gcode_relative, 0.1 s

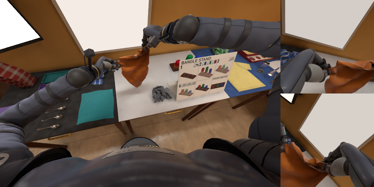R 569 -54 1151, 34 22 -91, 77 49 41, 0, tips 15 39 126, 22 52 126, 3 53 127, -12 47 122, -27 49 109. L 533 96 1071, 34 -78 -52, -92 -39 -1, 0, tips 14 -48 122, 22 -52 126, 2 -48 126, -12 -47 122, -28 -49 109. Base. Head -3 58. Camera 119 -3 1428, 53 -3 -85, -5 -100 0

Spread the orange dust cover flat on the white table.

T1 G91 G1 X0.6 Y-1.1 Z0.9 A-0.2 B0.3 C-0.2 S0.0
T2 G91 G1 X-0.4 Y3.2 Z7.9 A1.7 B1.1 C-1.1 S0.0
